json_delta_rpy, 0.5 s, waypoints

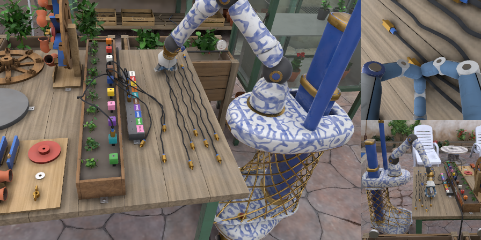R 416 -414 19, 1 -59 -81, 0 81 -59, 4, tips 0 -7 129, 9 3 132, -13 5 132. Base. Camera 703 930 805, -22 -74 -63, -97 22 9

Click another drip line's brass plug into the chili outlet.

{"arm": {"position": {"x": 0.2, "y": -1.1, "z": 44.4}, "rotation": {"roll": 15.7, "pitch": 0.0, "yaw": -0.1}, "grip": 0.00, "thumb": {"thumb_x": 0.0, "thumb_y": 1.4, "thumb_z": -0.3}, "index": {"index_x": -9.4, "index_y": -3.4, "index_z": -6.4}, "middle": {"middle_x": 9.6, "middle_y": -3.9, "middle_z": -6.5}}, "base": {"forward": 0.1, "left": 0.0, "turn_left": 0.0}}
